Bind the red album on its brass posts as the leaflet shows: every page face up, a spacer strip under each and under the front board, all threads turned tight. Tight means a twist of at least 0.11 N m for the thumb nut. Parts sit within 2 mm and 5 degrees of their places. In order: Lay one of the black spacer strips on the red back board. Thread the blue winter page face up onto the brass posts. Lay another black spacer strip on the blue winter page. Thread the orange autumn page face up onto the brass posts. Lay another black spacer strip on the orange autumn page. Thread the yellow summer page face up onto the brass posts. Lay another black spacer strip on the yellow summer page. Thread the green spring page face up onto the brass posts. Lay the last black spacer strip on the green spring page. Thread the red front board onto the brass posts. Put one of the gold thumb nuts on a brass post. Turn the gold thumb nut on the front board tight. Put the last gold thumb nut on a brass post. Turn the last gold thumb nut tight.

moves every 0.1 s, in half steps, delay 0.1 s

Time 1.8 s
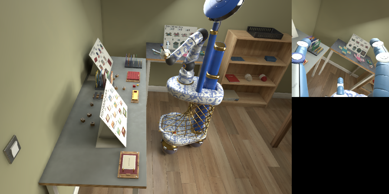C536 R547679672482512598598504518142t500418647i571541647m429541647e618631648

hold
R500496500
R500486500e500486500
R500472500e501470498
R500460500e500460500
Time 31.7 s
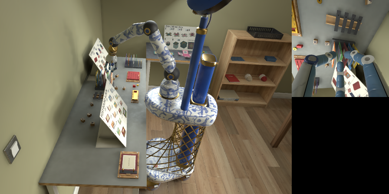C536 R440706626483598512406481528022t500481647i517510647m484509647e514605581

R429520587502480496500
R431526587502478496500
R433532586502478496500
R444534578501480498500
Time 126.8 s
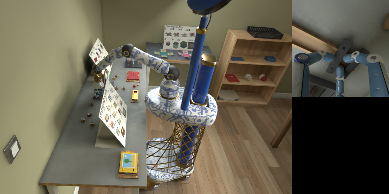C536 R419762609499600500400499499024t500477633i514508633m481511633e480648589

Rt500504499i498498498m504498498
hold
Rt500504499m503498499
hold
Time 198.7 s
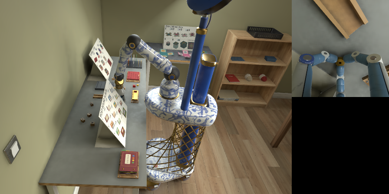C536 R464764593501600500594499533017t500483633i513508633m485508633e490627575

Rt500505497i495497496m507496495
Rm506497496
Rm505497497
hold
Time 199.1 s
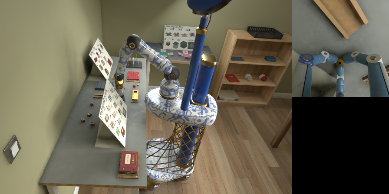C536 R464764593501600500594499533015t500484632i513507632m487508632e490627575

hold
R502488501
R504474502500498500500
R512456508501494503500
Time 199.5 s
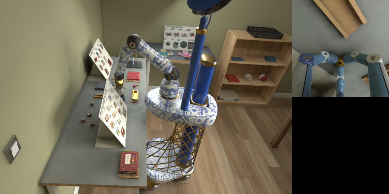C536 R464763593501600500594499533015t500484632i513507632m487508632e490626575

R521442512503490503500
R535426515504482506500
R544416513503474508500t500505497i494496496m506495496
R545420502503468508500i493496495m507495495
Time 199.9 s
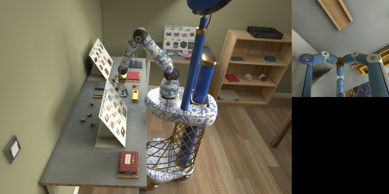C536 R470749596496600502590503543014t500484632i513507632m487508632e500615574

R539428487506466507500t500506497
R526438461504466506500
R515448437501464507500
R505458419501464507500
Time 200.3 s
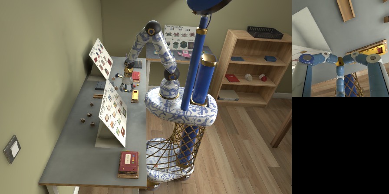C536 R476734590489599503576506564014t500485632i513507631m487507632e518602572

R497466407502466505500
R493472398500466504500
R493478396498468504500
R496484395498468505500
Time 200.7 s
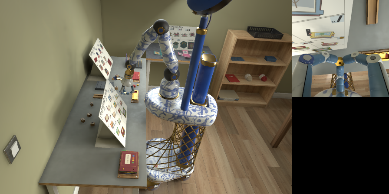C536 R475727569483599501556509582014t500485632i513507631m487507632e530597565

R496488395498466505500
R500492395496466505500
R505496395496466505500
R511498396496464505500
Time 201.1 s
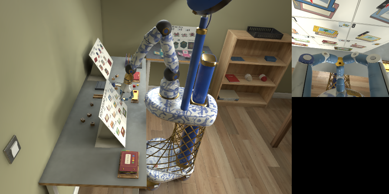C536 R475724546480598495533511594014t500485632i513507631m487507632e533596559

R514502395496464505500
R516504395497464503500
R518504396497462501500
R519506397499464502500
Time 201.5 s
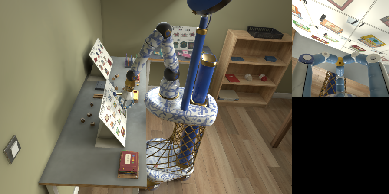C536 R478725523480597489506513599014t500485632i513507631m487507632e533598553

R518508396500466500500
R517510394503466499500
R516510395504466500500
R516512395505466498500
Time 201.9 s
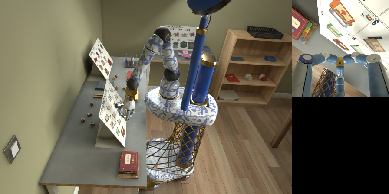C536 R482727499484598486480511597014t500485632i513508631m487507632e530601543

R515514397505468498500e477532448
R510516397505468498500t500505497i495495496m506495496
R508518394508466497500i494495496m507495496
R505522395508466497500
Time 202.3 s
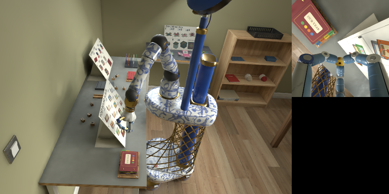C536 R484730476489599488456506590014t500485632i513507631m487507632e526608530

R502526396508466497500
R499530399508466497500t500506496
R496534400508466497500
R495538402506464496500
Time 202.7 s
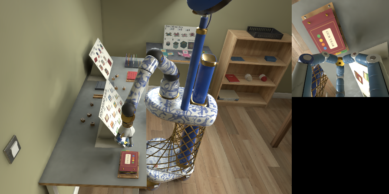C536 R485736454494600494435501576014t500485632i513507631m487507632e521622515

R494540405506466496500
R496538415505468498500
R498532431503472499500
R500524452500480500500
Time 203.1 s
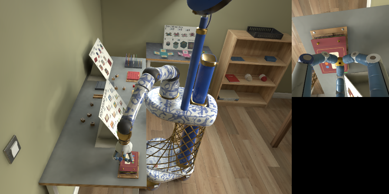C536 R484745434497600499418498557014t500485632i513507631m487507632e517644502

R499516469500488500500
R498506486
Rt500504498i496497497m504496497
hold
